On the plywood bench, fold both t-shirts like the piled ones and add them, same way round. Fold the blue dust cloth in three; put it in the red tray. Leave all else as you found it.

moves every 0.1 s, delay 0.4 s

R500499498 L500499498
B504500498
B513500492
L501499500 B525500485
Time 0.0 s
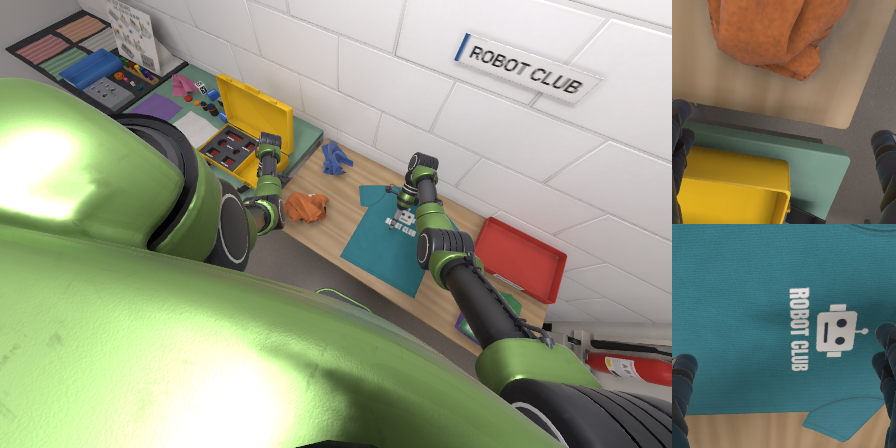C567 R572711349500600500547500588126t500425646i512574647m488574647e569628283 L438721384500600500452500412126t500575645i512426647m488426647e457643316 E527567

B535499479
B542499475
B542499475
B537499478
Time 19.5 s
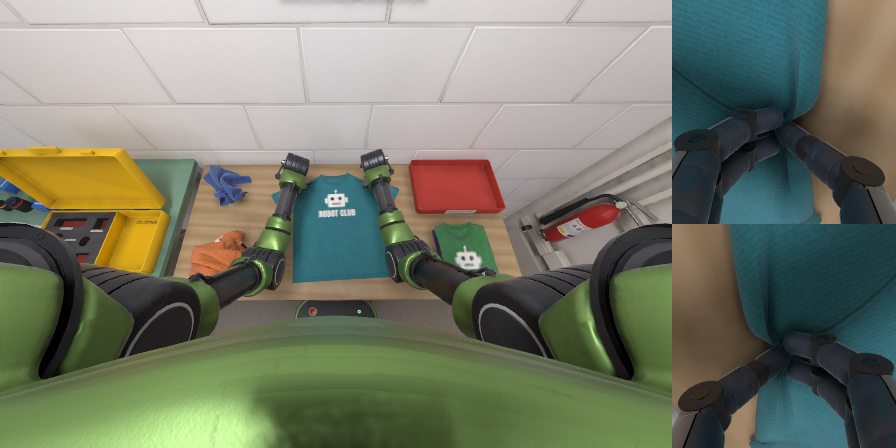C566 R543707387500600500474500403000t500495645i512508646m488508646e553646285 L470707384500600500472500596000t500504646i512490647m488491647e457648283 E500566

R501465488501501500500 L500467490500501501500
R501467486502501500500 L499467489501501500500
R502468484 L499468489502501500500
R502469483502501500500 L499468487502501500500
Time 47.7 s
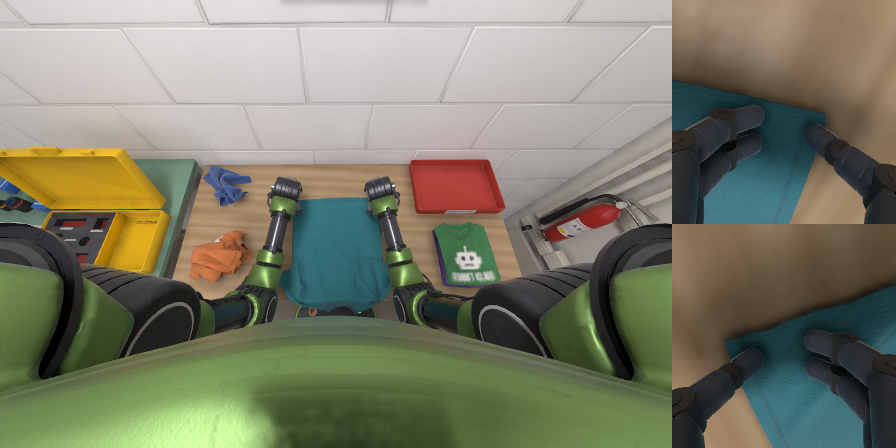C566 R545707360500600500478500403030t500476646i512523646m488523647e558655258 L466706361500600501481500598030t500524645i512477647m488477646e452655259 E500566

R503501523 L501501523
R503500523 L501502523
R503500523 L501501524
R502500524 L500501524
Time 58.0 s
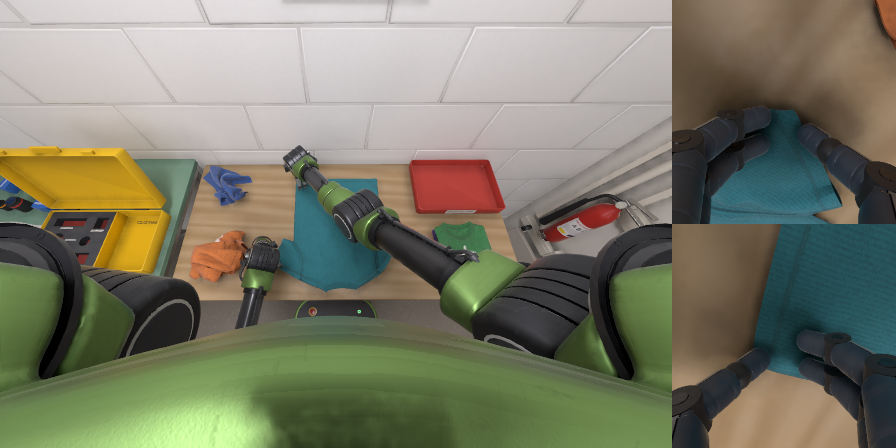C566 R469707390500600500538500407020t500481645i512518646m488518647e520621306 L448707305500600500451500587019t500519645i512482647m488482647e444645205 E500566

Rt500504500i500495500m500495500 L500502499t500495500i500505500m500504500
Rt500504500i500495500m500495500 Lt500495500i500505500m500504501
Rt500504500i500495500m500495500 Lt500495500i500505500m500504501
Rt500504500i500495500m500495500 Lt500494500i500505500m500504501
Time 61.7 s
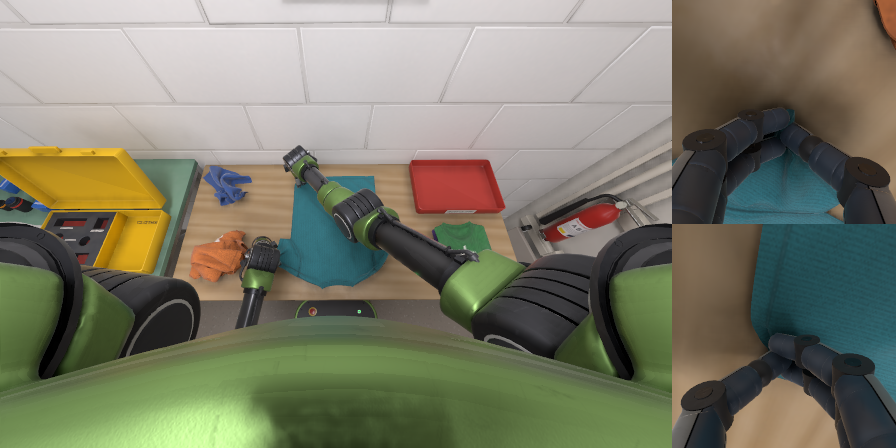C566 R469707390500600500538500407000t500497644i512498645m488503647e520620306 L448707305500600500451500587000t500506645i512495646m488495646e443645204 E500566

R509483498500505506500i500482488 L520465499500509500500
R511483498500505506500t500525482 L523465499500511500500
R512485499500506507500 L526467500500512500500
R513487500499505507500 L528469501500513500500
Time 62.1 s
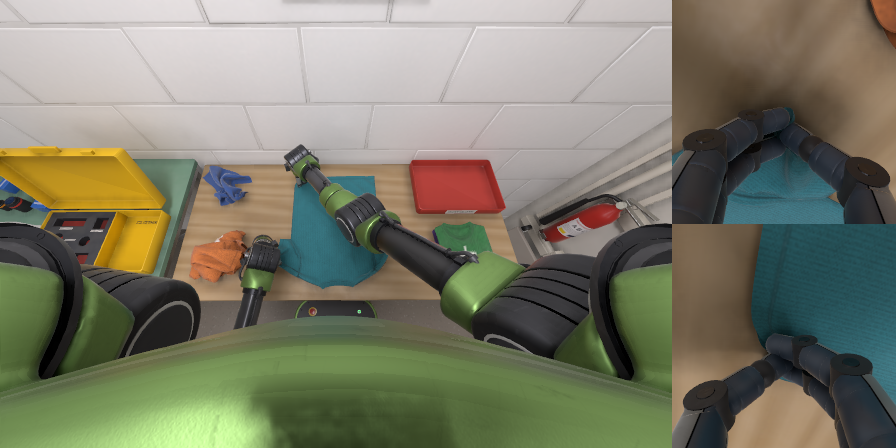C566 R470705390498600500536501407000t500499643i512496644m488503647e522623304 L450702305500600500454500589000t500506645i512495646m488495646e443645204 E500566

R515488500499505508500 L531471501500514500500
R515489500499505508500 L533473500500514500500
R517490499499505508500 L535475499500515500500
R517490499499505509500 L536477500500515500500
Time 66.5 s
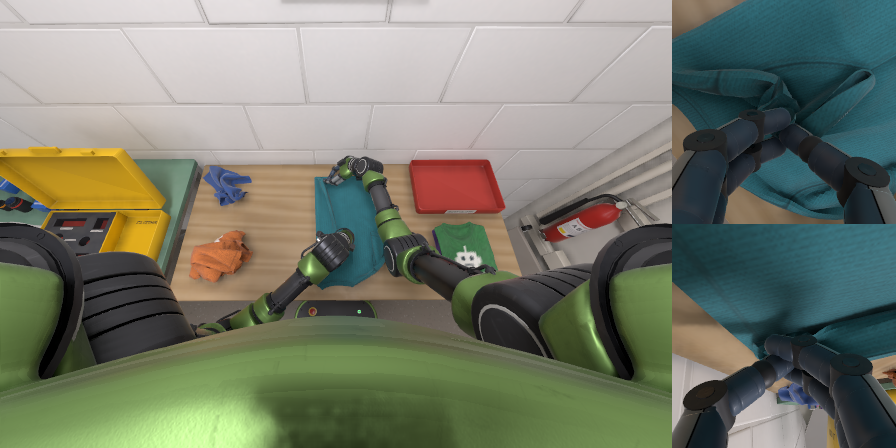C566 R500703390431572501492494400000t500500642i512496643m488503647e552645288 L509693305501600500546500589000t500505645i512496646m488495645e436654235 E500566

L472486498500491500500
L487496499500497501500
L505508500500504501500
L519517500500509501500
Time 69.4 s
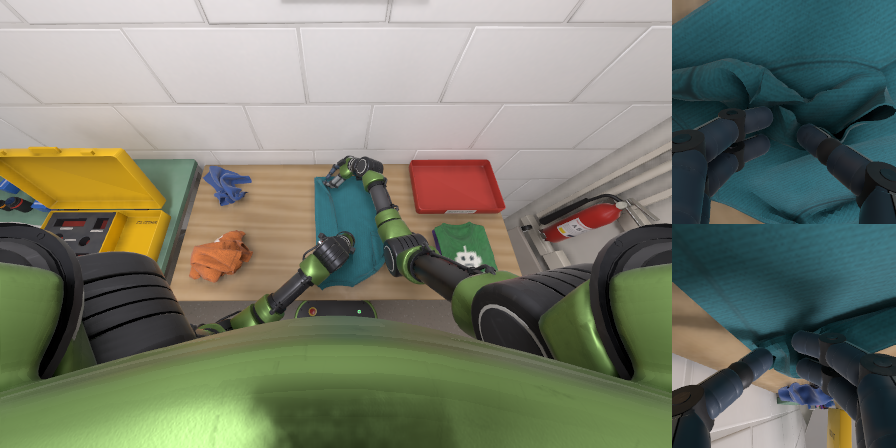C566 R500703390431572501492494400019t500481645i512517646m488518646e552645288 L512702306500600500552500586022t500520645i512481646m488481646e436654236 E500566

Lt500493498i500505499m500506499
hold
hold
Lt500500501
Lt500501501m500499500
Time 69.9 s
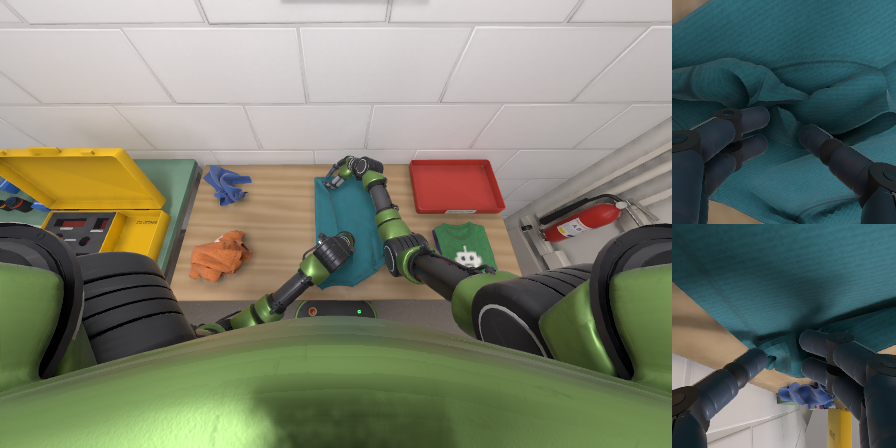C566 R500703390431572501492494400024t500479645i512520646m488520647e552645288 L512702306500600500552500586020t500519644i512482646m488482646e436654236 E500566

Lt500502501
Li500499501m500499501
Lm500499501
R502497499t500501500i500499500m500499500 L501496499
R509490498500500497500t500506498i500496499m500495498 L501487500500498500500t500501501i500499500m500499500
R518482497499500494500t500502500i500499500m500498500 L502477502500496500500t500502501i500499500m500498500
R530474496499500490500t500506498i500495499m500495499 L501470506500495500500t500502501i500498500
R539471492499501487500t500500501i500499500m500500501 L499468510500494500500
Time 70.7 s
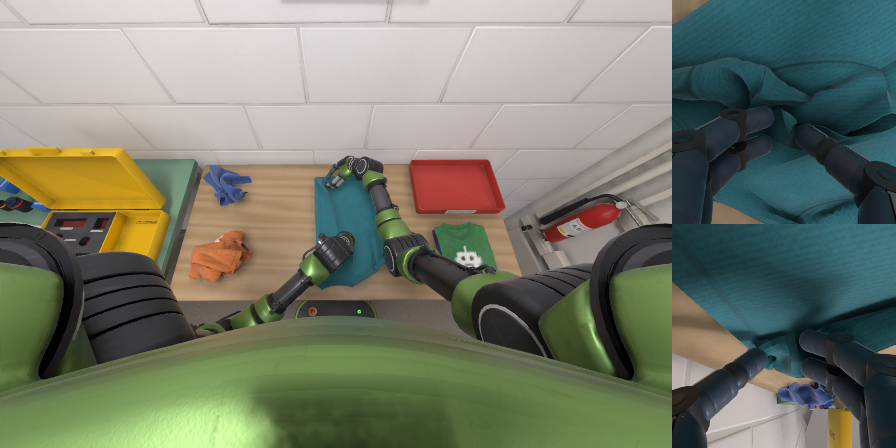C566 R500703390431572501492494400024t500479645i512520646m488520647e552645288 L512702306500600500552500586015t500517644i512484646m488484646e436654236 E500566

R544469489499501484500t500498501i500501501m500501501 L495470516500493500500
R547470485499502483500i500502501 L492474523500493500500
R548473482498502482500 L488479529500493501500
R548476478498503481500m500501500 L486483535500494501500
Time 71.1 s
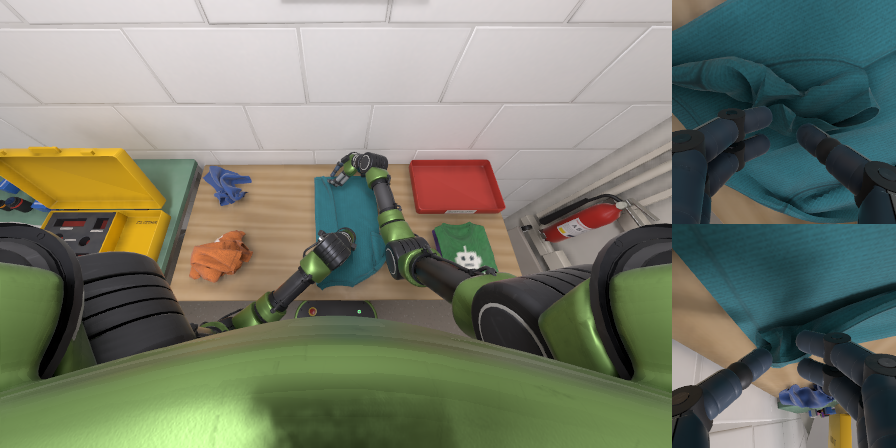C566 R508697389438578501491494401015t500484644i512516646m488516646e554646285 L512693307500600500547500588019t500518645i512482646m488482646e439655238 E500566

R547479475498504481500 L482487539500495501500
R544483475498504482500 L481490540500496500500
R536488477498504485500 L482494535500496500500
R526493483498502489500 L486497526
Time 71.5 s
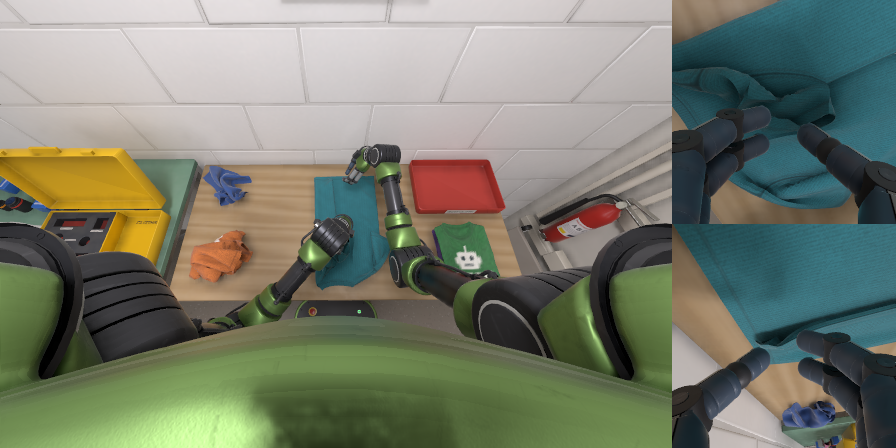C566 R524688383455589501488495401020t500481645i512518647m488518647e556649280 L509686316500600500540500592019t500519646i512482646m488482646e444655241 E500566

R515496490499501493500 L492498515
R506498495
hold
hold
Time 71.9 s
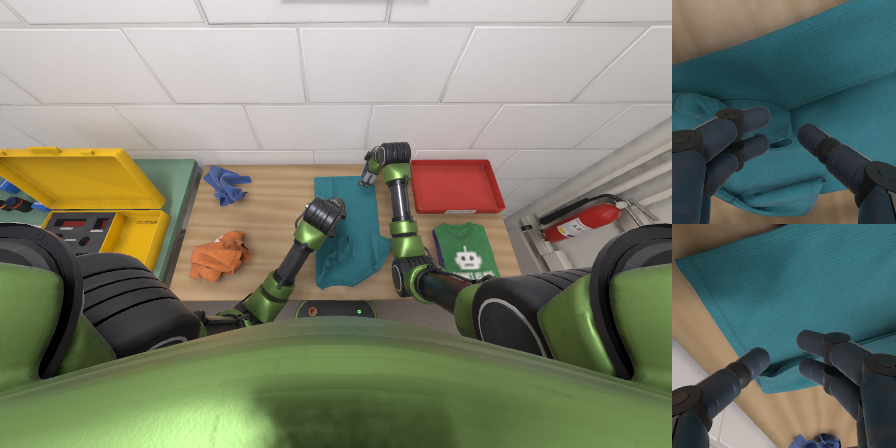C566 R536684376470595501482495402020t500481646i512518647m488518647e557650276 L504683328500600499536501593019t500519646i512482646m488482646e448656245 E500566

hold
R500499489500499499500t500498500i500502500m500502500 L497499502
R500499478500499498500t500490500i500510500m500510500 L493499506500499500500
R500499463501498496500 L489498512500498500500
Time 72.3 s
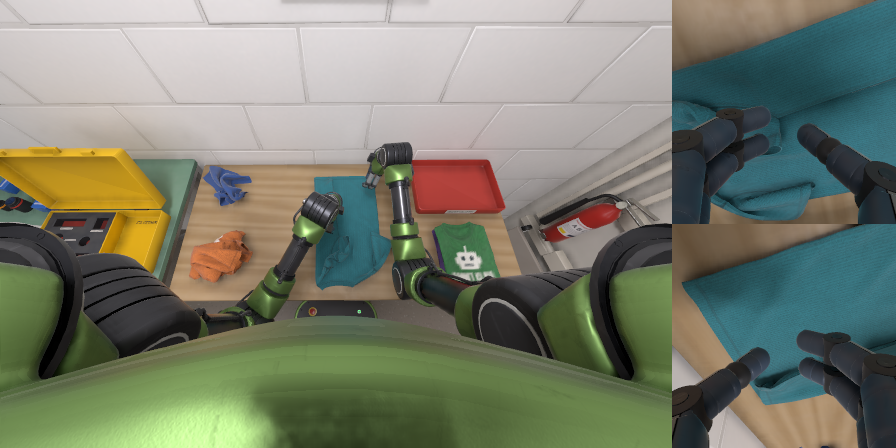C566 R539683375474597500482495402020t500481646i512518647m488518647e558651274 L503683330500600500536500593019t500519646i512482646m488482646e450656247 E500566

R499499454501497495500 L486497516501497500500
R499499447501496495500 L484497519501496500500
R499499444501496495500 L483497521501495500500
R499500443501495495500 L484498523500495500500
R499500443500495494500 L484498524500495500500
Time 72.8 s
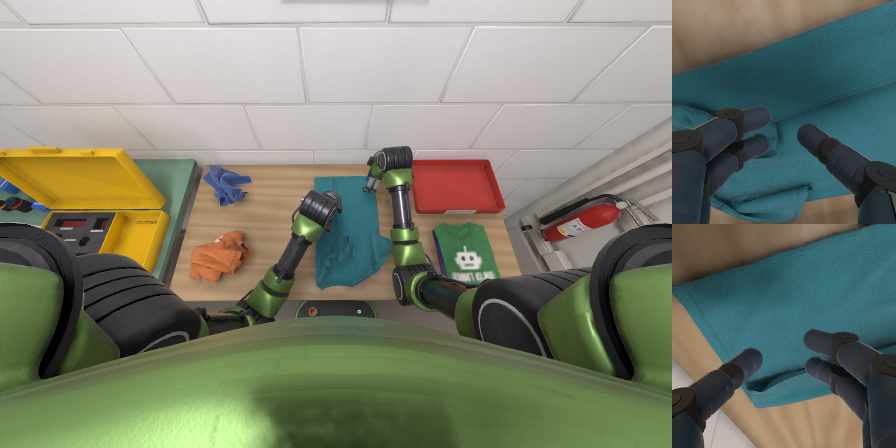C566 R539683369476597500483496402034t500474646i512525647m488525647e558652269 L501683332500600499535500594019t500519646i512482646m488482646e450656247 E500566

R500500444500494494500 L485498525500494501500
R499499444500494494500 L485498527501494501500
R497500444500494495500 L486499528501493501500
R494502444500494495500 L487499530501493500500
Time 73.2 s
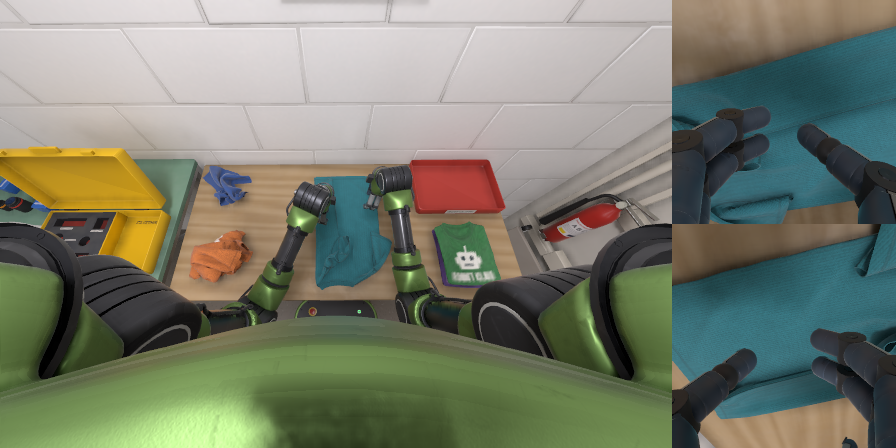C566 R538683352482598501487499401040t500471646i512528647m488528647e559655253 L496682340500600500530500595019t500519646i512482646m488482646e452656251 E500566

R487506447500494495500 L489500530500493500500
R480510450500494495500 L490500530500493500500
R472513455500494495500 L491501530500493500500
R467516459500494496500 L492501529501493500500
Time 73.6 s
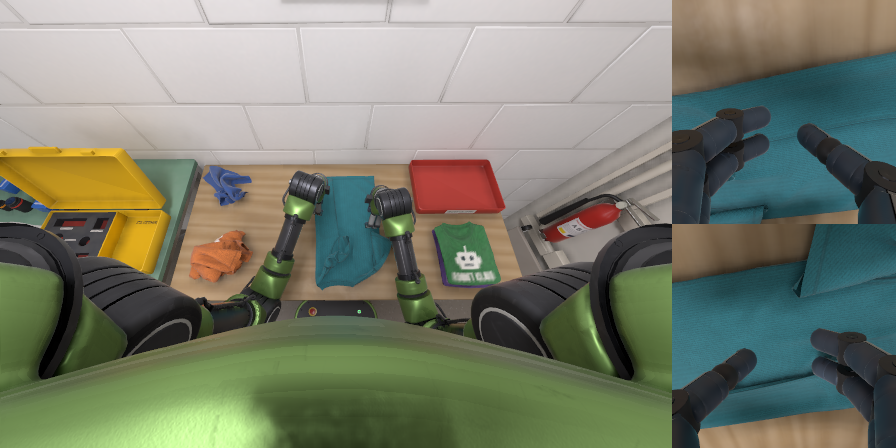C566 R538683334488599500494500400040t500471646i512528647m488528647e562655236 L491682349500600500524500597019t500519646i512482646m488482646e454655257 E500566

R463517462500494496500 L493501528501493500500
R462518465500494497500 L494501527501493500500
R467516470500495497500 L495501522501493500500
R474512478 L497501516500495500500
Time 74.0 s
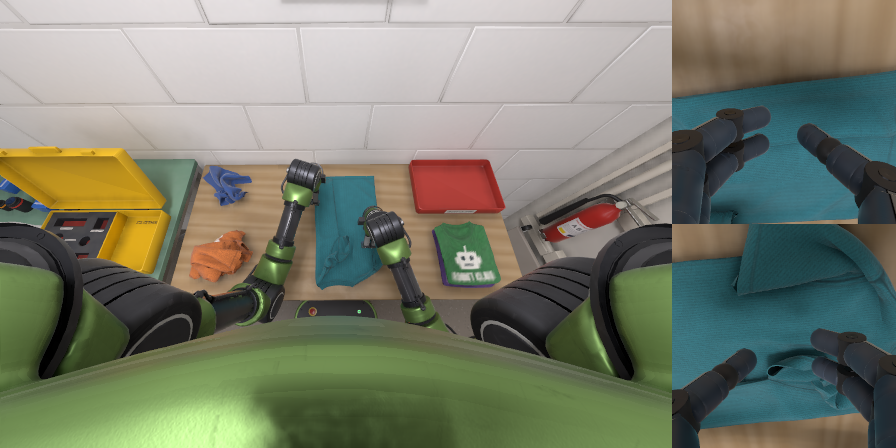C566 R530687316495600500501500400040t500471646i512528647m488528647e573652223 L488682360500600500515500599019t500519646i512482646m488482646e457653267 E500566

R484507487500498499500 L498500509
L499500504
R498501497
hold
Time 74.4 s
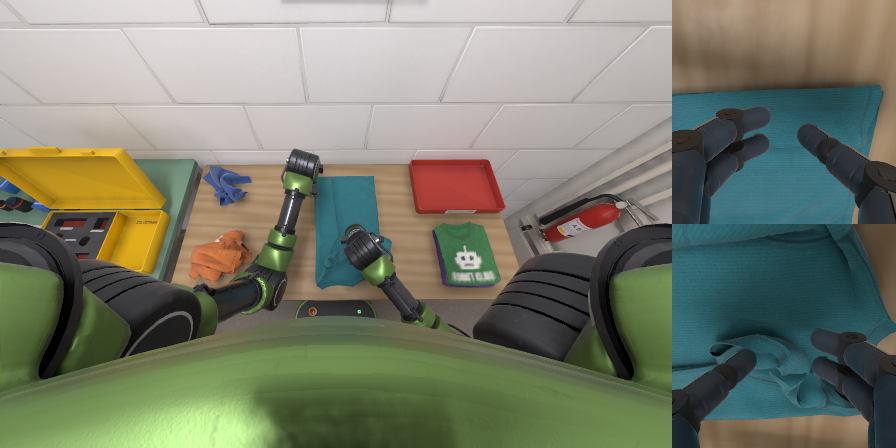C566 R520692306499600500507500400040t500471646i512528647m488528647e578652225 L486683368500600500508500600019t500519646i512482646m488482646e458652272 E500566

hold
hold
R496502501t500497500i500503500m500503500
R492505502 L500499499
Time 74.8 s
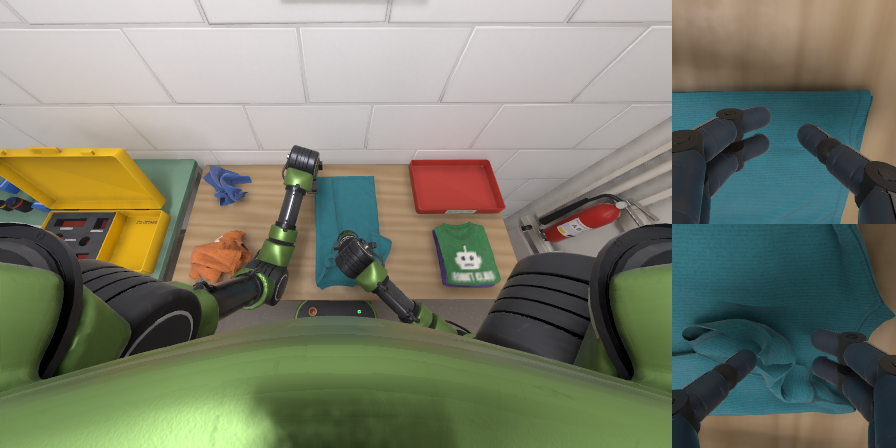C566 R516694303500600500509500400040t500471646i512528647m488528647e580652227 L486683371500600500505500600019t500519646i512482646m488482646e459651274 E500566

R488510503
R487515504499500500500
R489519503
R492522502
R496520500
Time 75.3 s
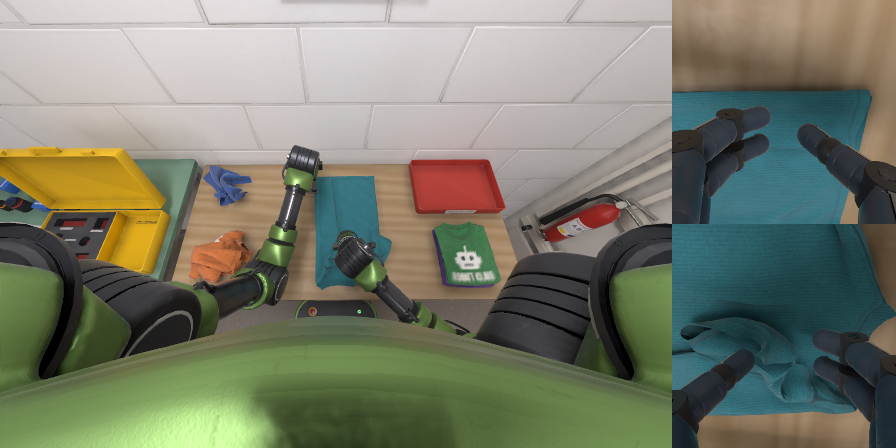C566 R515694303500600500509500400044t500469646i512529647m488530647e579652228 L486683371500600500506500600019t500519646i512482646m488482646e459651274 E500566

R498516499
hold
hold
R500501499
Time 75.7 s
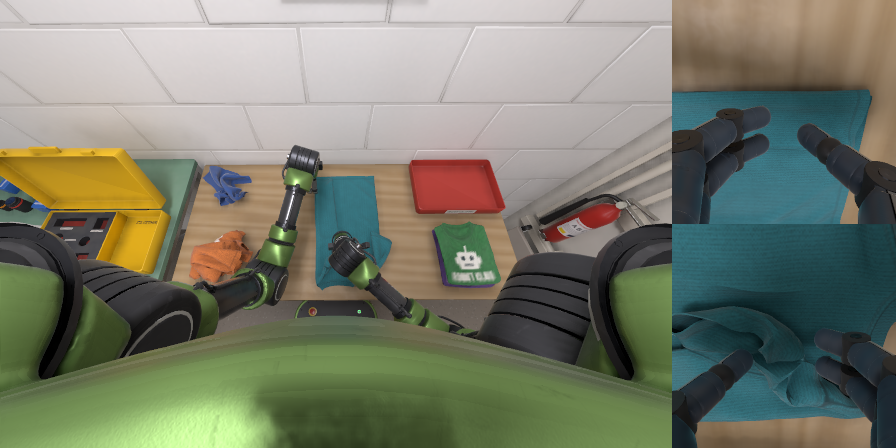C566 R512700304500600499509499400045t500468646i512530647m488531647e577653230 L486683371500600500506500600019t500519646i512482646m488482646e459651274 E500566

hold
hold
hold
Rt500505500i500495500m500494500
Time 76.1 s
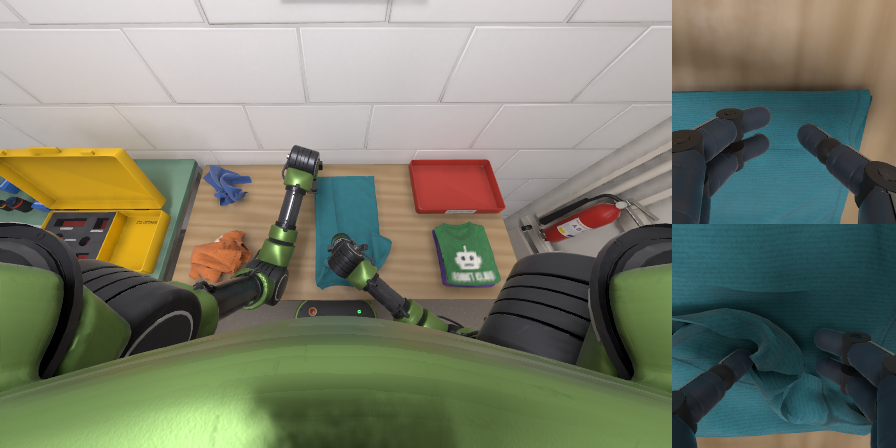C566 R511704304500600499509499400045t500468646i512530647m488531647e577653230 L486683371500600500506500600019t500519646i512482646m488482646e459651274 E500566

hold
Rt500505500i500495500m500494500
Rt500505500i500495500m500494500
Rt500505500i500495500m500494500
Rt500505500i500495500m500494500
Rt500505500i500495500m500494500
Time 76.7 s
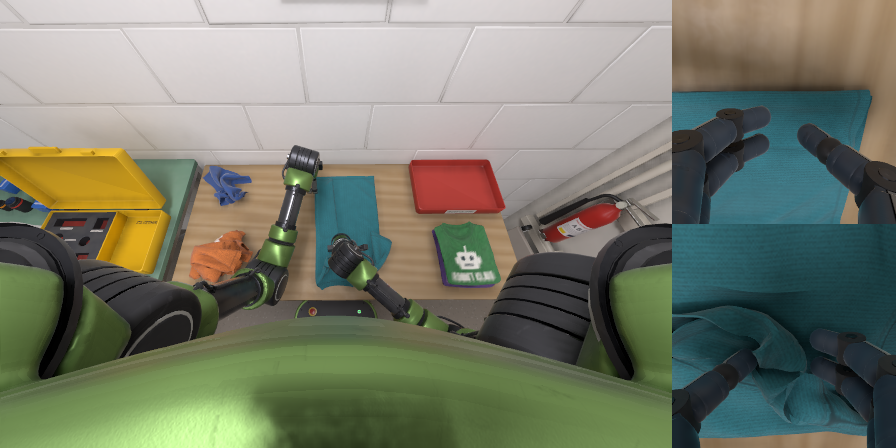C566 R511704304500600499509499400037t500472646i512527647m488526647e577653230 L486683371500600500506500600019t500519646i512482646m488482646e459651274 E500566

Rt500505500i500495500m500494500
Rt500505500i500495500m500494500
Rt500505500i500495500m500494500
Rt500505500i500495500m500494500
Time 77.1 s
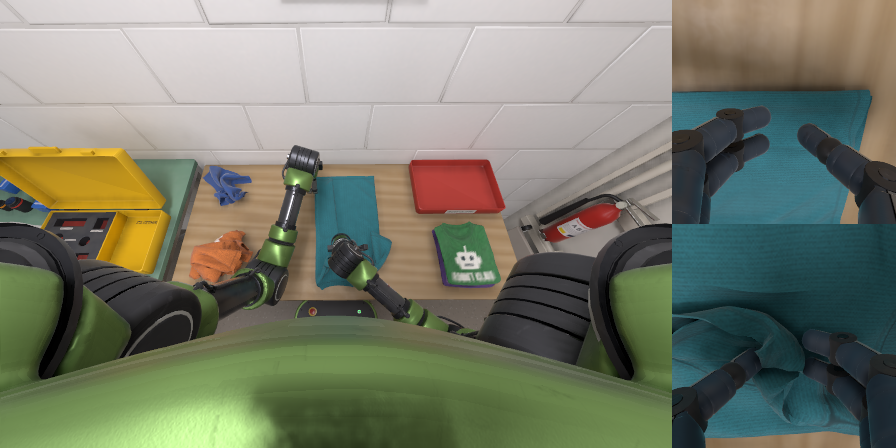C566 R511704304500600499509499400026t500478646i512521647m488520647e577653230 L486683371500600500506500600019t500519646i512482646m488482646e459651274 E500566

Rt500505500i500494500m500494500
Rt500505500i500494500m500494500
Rt500505500i500494500m500494500
Rt500505500i500494500m500493500
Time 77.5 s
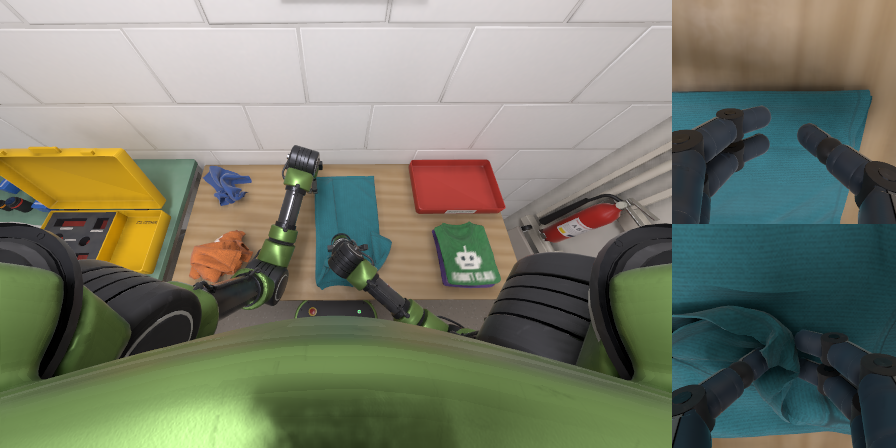C566 R511704304500600499509499400013t500484646i512515647m488513647e577653230 L486683371500600500506500600019t500519646i512482646m488482646e459651274 E500566

Rt500505500i500494500m500493499
Rt500506500i500494500
Rt500507499i500493499
Rt500509496i500493497m500492497
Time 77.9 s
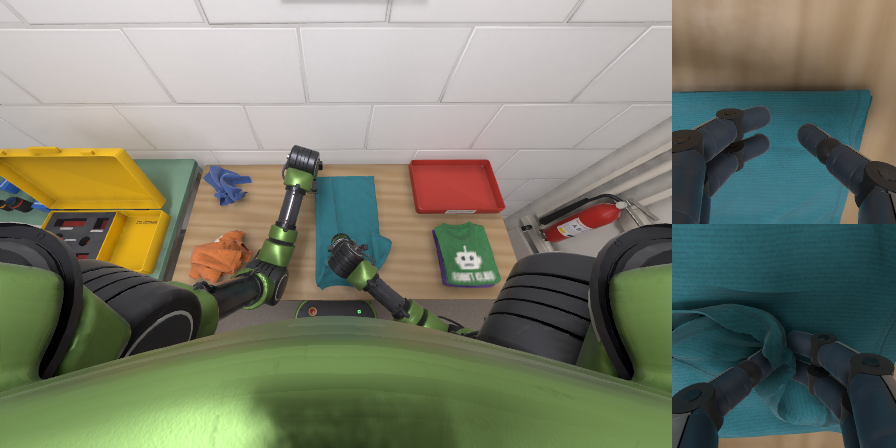C566 R511704304500600499509499400000t500490646i512508647m488505648e577653230 L486683371500600500506500600019t500519646i512482646m488482646e459651274 E500566

Rt500521488i500483491m500482491
Rt500531480i500474485m500473485
Rt500533478i500473484m500472483
hold
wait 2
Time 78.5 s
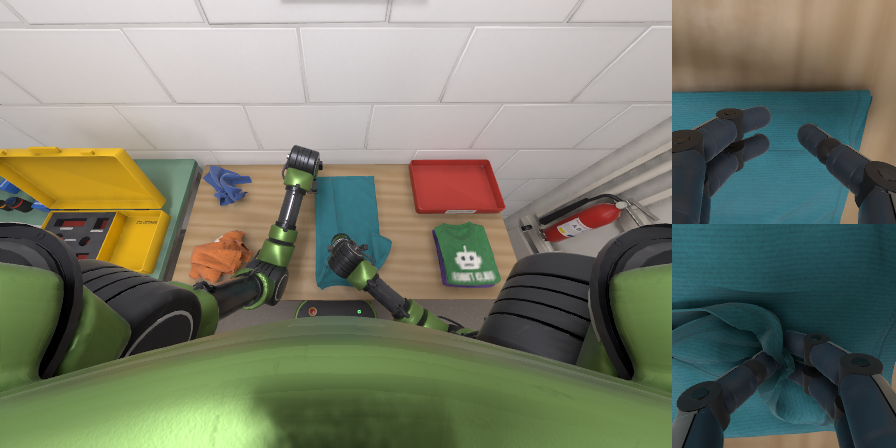C566 R511704304500600499509499400000t500493646i512505647m488503648e577653230 L486683371500600500506500600019t500519646i512482646m488482646e459651274 E500566

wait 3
R500499499
R501496499500500502500
R503492499501500504500
R505488499501500506500
R507485498501500507500
R507485498500500507500
R506488498500500506500
hold
